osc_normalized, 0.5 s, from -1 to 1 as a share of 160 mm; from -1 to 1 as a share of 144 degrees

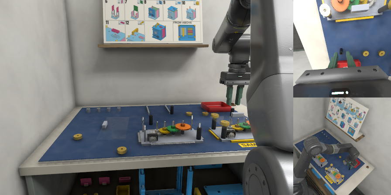R 605 -14 873, -1 1 -100, -34 94 1, 26. Base. Camera -165 143 1074, 94 25 -25, 26 -97 0

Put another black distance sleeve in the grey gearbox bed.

[0.030, -0.015, -0.045, 0.000, 0.000, 0.000, 0.52, 0.000, 0.000, 0.000]
